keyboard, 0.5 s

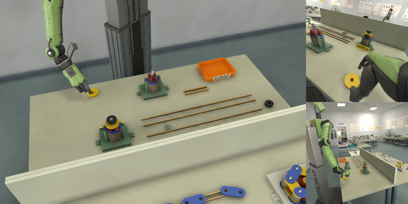R -313 907 967, 34 93 17, 45 0 -89, 39, tips 15 10 116, 15 84 117, 6 44 74, -10 40 66. Base. Camera 1749, -1 72 69, 100 1 0

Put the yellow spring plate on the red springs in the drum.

> d7 f9 w3 e2 x1 thumb 0 -2 0 index 0 0 -2
